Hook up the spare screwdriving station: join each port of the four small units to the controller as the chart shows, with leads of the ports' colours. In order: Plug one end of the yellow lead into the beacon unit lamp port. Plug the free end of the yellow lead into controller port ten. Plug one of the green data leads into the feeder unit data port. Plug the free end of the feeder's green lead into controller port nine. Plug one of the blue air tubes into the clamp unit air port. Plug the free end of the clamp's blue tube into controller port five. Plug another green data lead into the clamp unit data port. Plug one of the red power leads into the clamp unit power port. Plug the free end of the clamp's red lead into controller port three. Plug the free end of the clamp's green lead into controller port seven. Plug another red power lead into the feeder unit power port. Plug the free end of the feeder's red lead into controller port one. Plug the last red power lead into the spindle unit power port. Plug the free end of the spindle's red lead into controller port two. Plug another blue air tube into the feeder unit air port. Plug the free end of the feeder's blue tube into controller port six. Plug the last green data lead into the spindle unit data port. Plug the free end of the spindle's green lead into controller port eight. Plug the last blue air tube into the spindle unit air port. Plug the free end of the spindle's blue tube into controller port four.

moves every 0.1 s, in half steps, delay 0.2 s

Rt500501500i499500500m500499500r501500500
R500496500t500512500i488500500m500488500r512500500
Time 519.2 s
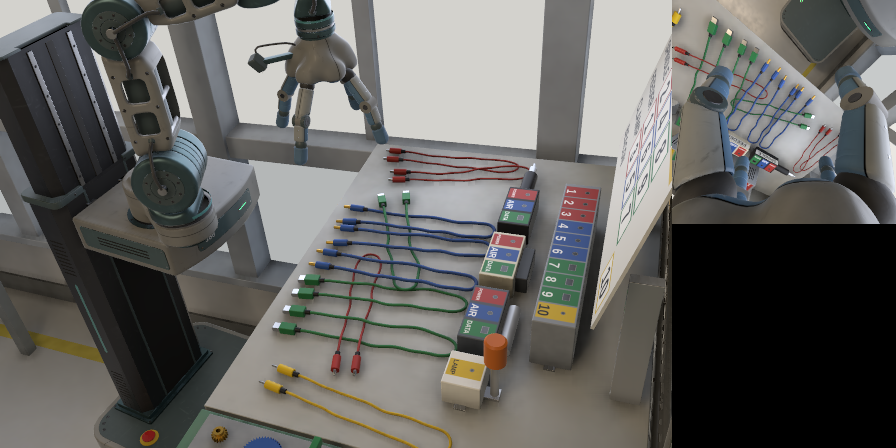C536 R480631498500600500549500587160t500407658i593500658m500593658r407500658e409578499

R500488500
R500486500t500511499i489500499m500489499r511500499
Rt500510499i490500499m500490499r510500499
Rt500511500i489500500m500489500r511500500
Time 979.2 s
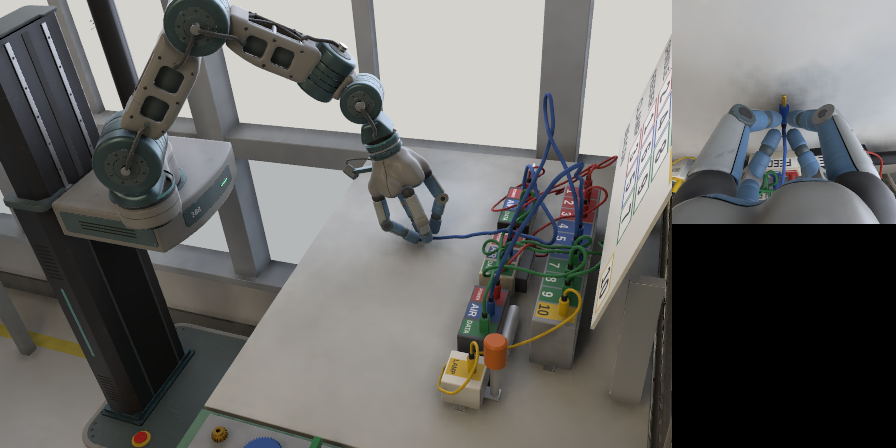C536 R515684492531593480594474523016t500483657i518500657m500518657r481500657e436582504

R467504518500494500500
R456500523500492500500
R453502524499492502500
R455502525501492503500
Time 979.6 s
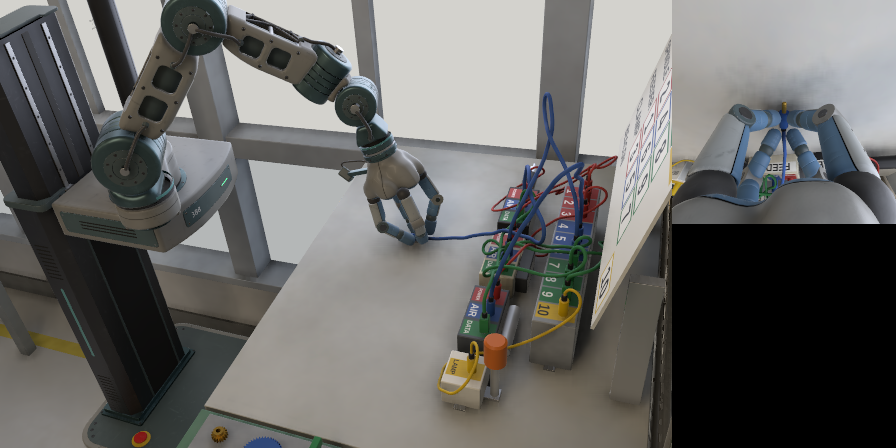C536 R512685494532593481593473526018t500481658i518500658m500518657r481500657e434581505

R453502524503492504500t500501499
R452500522502494505500
R452500522504494506500
R453500524504492506500
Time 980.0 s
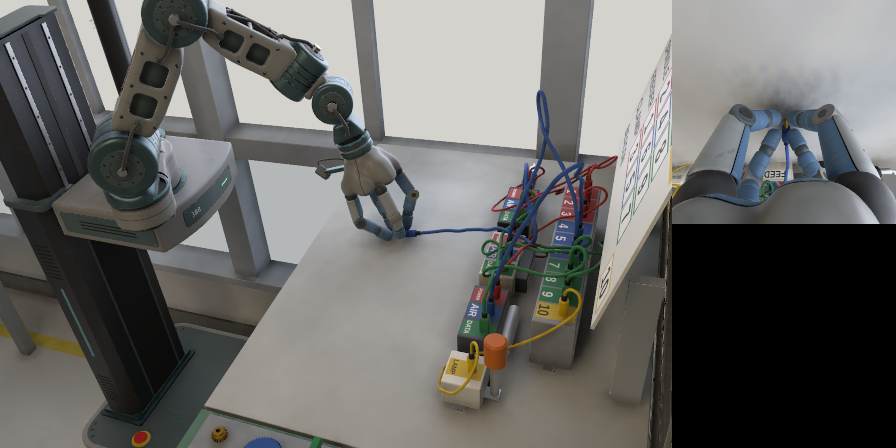C536 R502685499532593483591474531017t500482658i518500658m500518657r481500657e427578506

R454500523503492508500
R453500520503494508500
R455500521505494509500
R458500520503494508500
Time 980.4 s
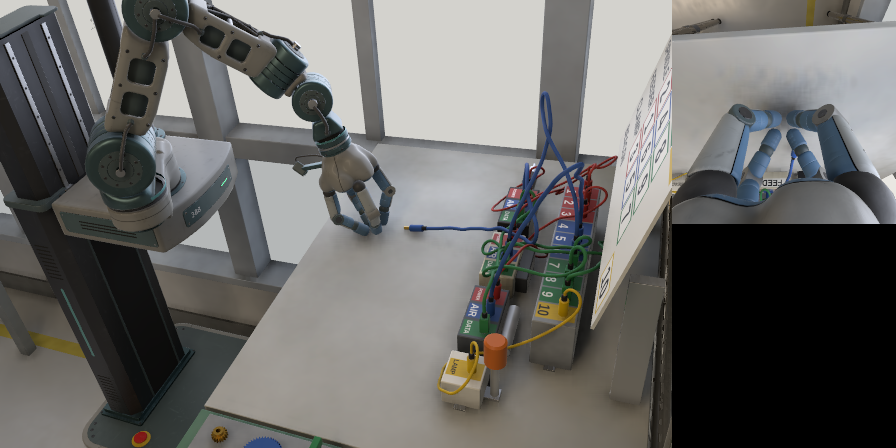C536 R491685504529595487591478535017t500482657i518500658m500518657r481500657e421575506

R465500517504496506500
R481500509503498504500
hold
R500502500
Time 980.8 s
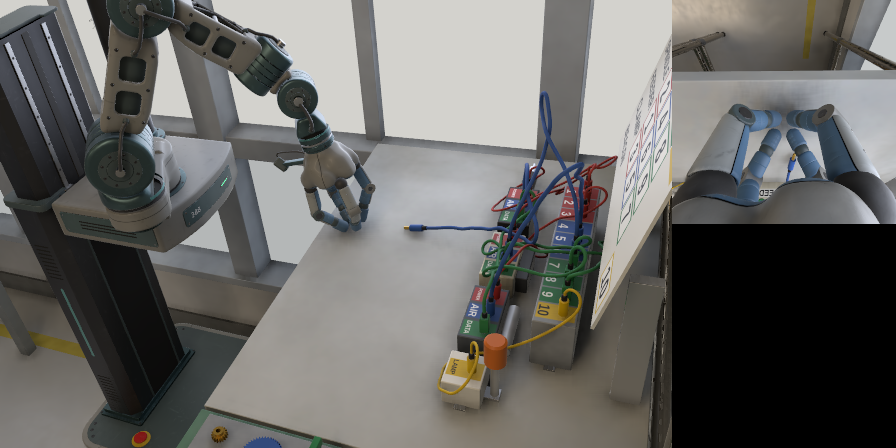C536 R483685508525596490590481538017t500482657i518500658m500518657r481500657e415573505

hold
R502496501
R503480499
R511462496501500503500t500494500i506500500m500506500r495500500
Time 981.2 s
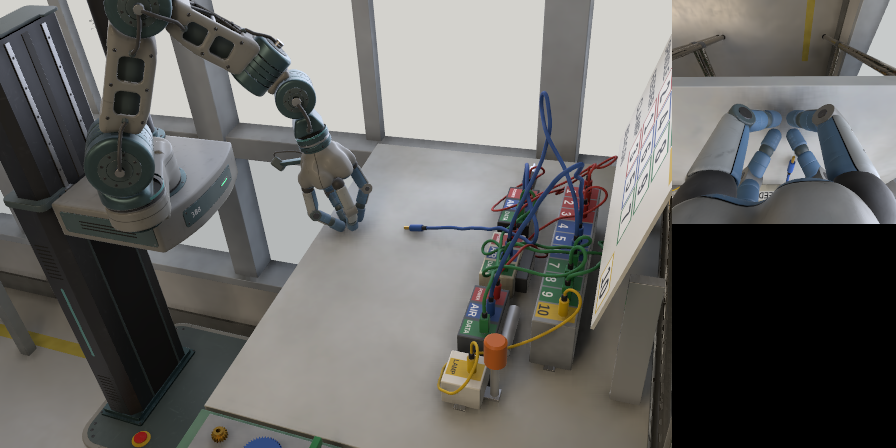C536 R482686509524597491590481539017t500482657i518500658m500518657r481500657e415573505

R536450488504504511500
R564448482508508517500r495500500
R582450477510510520500
R587454475509510522500e584532491
